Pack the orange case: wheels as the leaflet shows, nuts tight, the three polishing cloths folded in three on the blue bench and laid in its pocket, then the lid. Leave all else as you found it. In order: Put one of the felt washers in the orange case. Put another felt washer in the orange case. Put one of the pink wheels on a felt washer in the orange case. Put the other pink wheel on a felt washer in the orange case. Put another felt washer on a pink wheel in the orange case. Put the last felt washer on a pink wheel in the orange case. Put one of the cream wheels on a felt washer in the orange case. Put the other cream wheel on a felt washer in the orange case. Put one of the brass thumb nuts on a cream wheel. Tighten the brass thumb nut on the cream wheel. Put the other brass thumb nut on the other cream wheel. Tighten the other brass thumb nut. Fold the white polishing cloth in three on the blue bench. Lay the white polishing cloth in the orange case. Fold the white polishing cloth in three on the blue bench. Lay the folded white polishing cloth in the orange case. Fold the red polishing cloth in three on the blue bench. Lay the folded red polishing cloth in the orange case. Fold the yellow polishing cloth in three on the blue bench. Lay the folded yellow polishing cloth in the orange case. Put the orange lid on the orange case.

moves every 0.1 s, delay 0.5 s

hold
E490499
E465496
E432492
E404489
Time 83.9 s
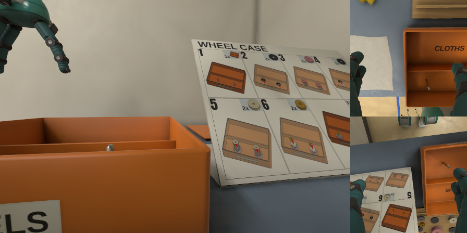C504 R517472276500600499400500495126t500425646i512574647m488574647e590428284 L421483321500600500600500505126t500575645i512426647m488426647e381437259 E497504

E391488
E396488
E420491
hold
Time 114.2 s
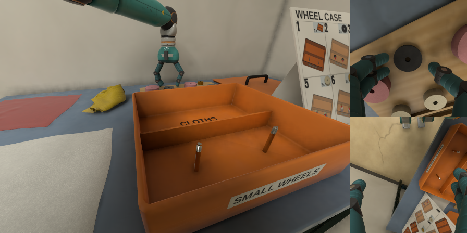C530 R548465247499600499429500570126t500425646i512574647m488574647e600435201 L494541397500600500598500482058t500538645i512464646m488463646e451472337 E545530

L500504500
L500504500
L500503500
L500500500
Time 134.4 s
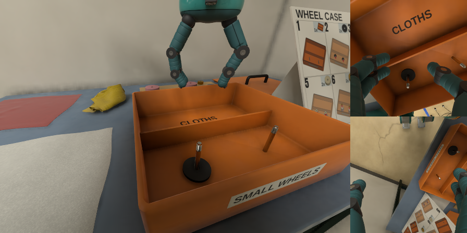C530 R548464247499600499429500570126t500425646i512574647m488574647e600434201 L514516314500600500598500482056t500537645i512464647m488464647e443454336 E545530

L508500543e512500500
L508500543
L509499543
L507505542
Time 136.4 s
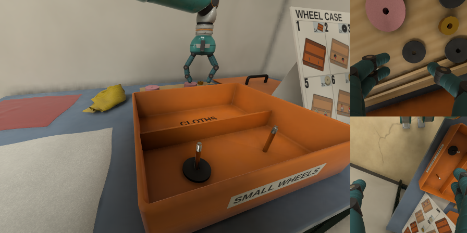C530 R548465247499600499429500570126t500425646i512574647m488574647e600434201 L525532382500600500598500482056t500537645i512464647m488464647e468468334 E545530

L508517501
L508522500500499499500
L505520501
L502512501500500500500
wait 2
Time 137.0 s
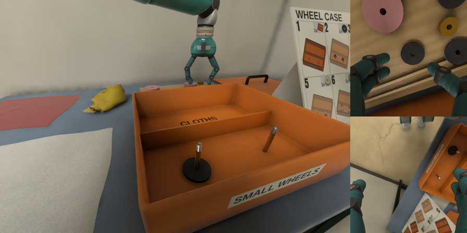C530 R548465247499600499429500570126t500425646i512574647m488574647e600435201 L527536382500600500598500482056t500537645i512464647m488464647e471471333 E545530

hold
hold
L500502500
L500503500
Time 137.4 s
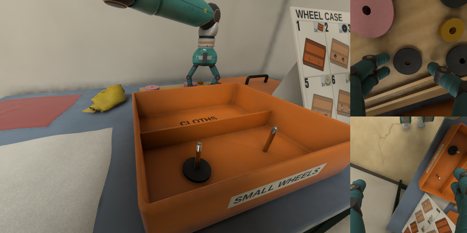C530 R548465247499600499429500570126t500425646i512574647m488574647e600434201 L528542383500600500598500482056t500537645i512464647m488464647e474474332 E545530

L500503499
L500502500
L499503500
L500503500
L500503500
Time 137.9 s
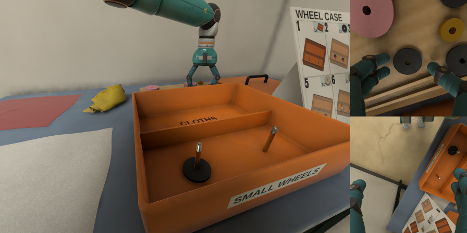C530 R548465247499600499429500570126t500425646i512574647m488574647e600434201 L528542382500600500598500482056t500537645i512464647m488464647e474474332 E545530

L500504500
L500500500
hold
hold
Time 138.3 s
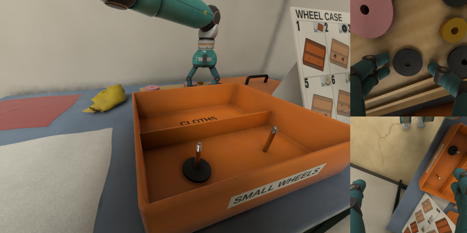C530 R548465247499600499429500570126t500425646i512574647m488574647e600434201 L528543382500600500598500482056t500537645i512464647m488464647e474474332 E545530

hold
hold
hold
Lt500497500i500503500m500503500
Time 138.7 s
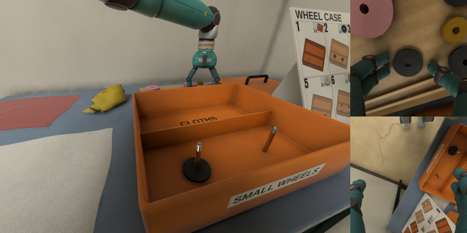C530 R549465247499600499429500570126t500425646i512574647m488574647e600435201 L528543382500600500598500482056t500537645i512464647m488464647e474475332 E545530

Lt500488500i500512500m500512500
Li500512500m500512500
Lt500488500i500512500m500512500
Lt500494500i500505500m500505500
L500501500t500497499i500503499m500501499
Lt500496498i500503498m500501498
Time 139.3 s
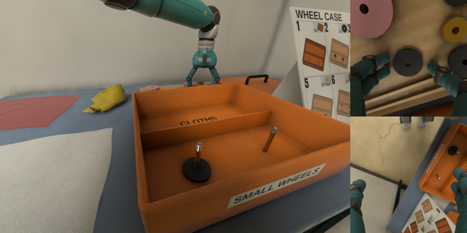C530 R548465247499600499429500570126t500425646i512574647m488574647e600434201 L528543382500600500598500482050t500534645i512467647m488467647e474474332 E545530

Lt500492498i500507498m500505499
L500502500
Lt500493499
hold
hold
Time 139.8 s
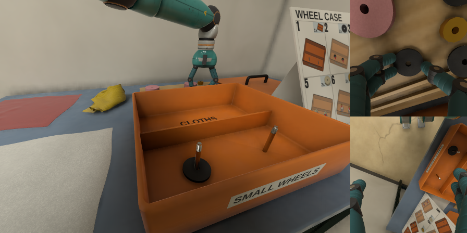C530 R548465247499600499429500570126t500425646i512574647m488574647e600435201 L528543382500600500598500482036t500527646i512473647m488475647e474474332 E545530

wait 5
L500501500
hold
hold
hold
L500501500
L500500500
L500499500
L500498500
L500498500t500495499i500505499m500505499
L500496500t500495499i500505499m500505499
L500494500t500494498
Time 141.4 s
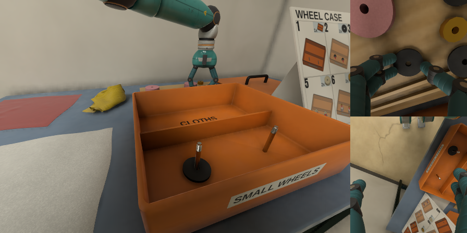C530 R548465247499600499429500570126t500425646i512574647m488574647e600435201 L528543382500600500598500482034t500526646i512474647m488476647e474474332 E545530

L500494500t500493498i500506499m500505499
L500494500t500492497m500506498
Lt500491497i500507498m500507498
hold
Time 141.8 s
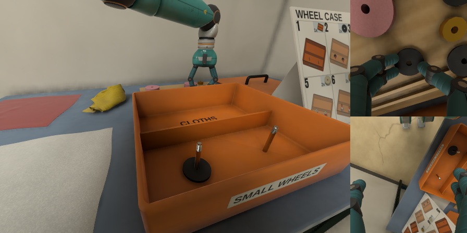C530 R548465247499600499429500570126t500425646i512574647m488574647e600434201 L528542382500600500598500482027t500522645i512478646m488478646e473474332 E545530

hold
L500497500
L500494500
L500490499
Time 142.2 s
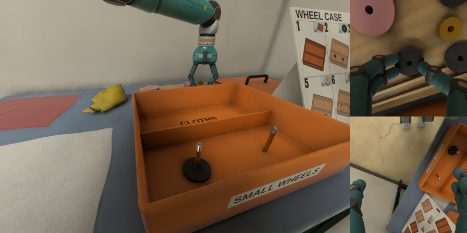C530 R548465247499600499429500570126t500425646i512574647m488574647e600434201 L528540382500600500598500482027t500522645i512478646m488478647e473473333 E545530

L500488498
L501486497
L501484495
L501482492
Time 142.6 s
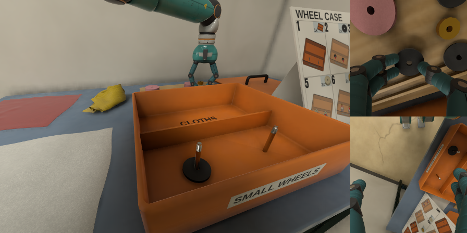C530 R548465247499600499429500570126t500425646i512574647m488574647e600434201 L528539382500600500598500482027t500522645i512478646m488478647e473472333 E545530

L500482488
L500482482
L501482477
L501481475
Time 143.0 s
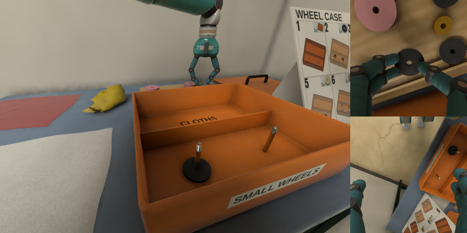C530 R548465247499600499429500570126t500425646i512574647m488574647e600434201 L529533381500600500598500482027t500522645i512478646m488478647e471469333 E545530

L501481474
L502485473
L504491471
L506495469
